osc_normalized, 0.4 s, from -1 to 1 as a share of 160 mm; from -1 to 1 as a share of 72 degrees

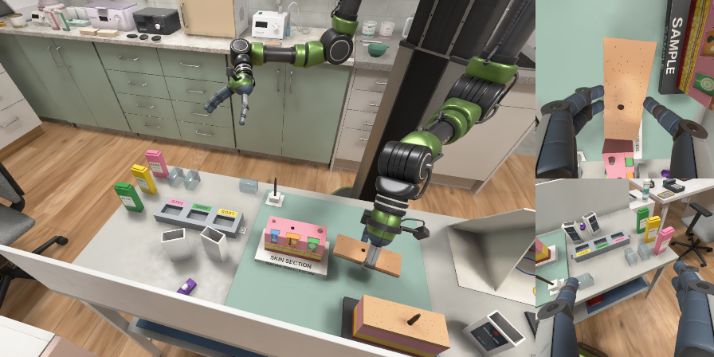R 581 -288 202, 77 28 -58, 34 -94 0, 126, tips 0 -75 146, 12 74 147, -12 74 147. L 538 307 110, 0 0 -100, 85 52 0, 51, tips 0 34 145, 12 -34 147, -12 -34 147. Base. Camera 912 428 660, -41 -58 -70, -82 58 0

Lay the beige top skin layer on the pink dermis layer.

[0.000, 0.000, 0.000, 0.000, 0.000, 0.000, -1.00, 0.000, 0.000, 0.000, 0.000, 0.000, 0.000, 0.000, 0.000, 0.000, 0.431, -0.309, 0.164, -0.004, -0.001, 0.087, 0.43, 0.000, 0.000, 0.000, 0.000, 0.000, 0.000, 0.000, 0.000, 0.000, 0.000, 0.000, 0.000]
